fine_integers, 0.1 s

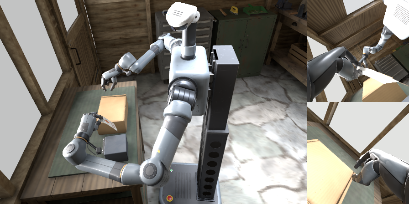R 524 -134 177, 24 8 -97, 91 33 25, 9, tips 17 28 123, 25 64 125, 6 44 75, -13 41 66. L 468 174 215, -6 -85 -52, 3 51 -86, 0, tips 17 -38 123, 24 -50 124, 6 -44 68, -13 -41 61. Base. Camera 73 878 893, 14 -77 -62, -99 -12 -7
52425,-13364,17738,17049,24408,3071,904,1705,2846,12346,2507,6423,12488,560,4377,7475,-1316,4074,6627,46830,17415,21490,-887,-26990,15259,0,1652,-3780,12303,2369,-4958,12439,560,-4407,6849,-1333,-4147,6128,0,0,0

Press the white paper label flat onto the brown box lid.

52447,-13382,17733,17051,24407,3068,875,1631,2858,12411,2461,6378,12497,560,4382,7467,-1322,4073,6638,47074,12958,21536,1955,-28681,15563,0,1797,-4326,12153,2369,-4453,12289,560,-4408,6692,-1333,-4147,5930,6,0,0
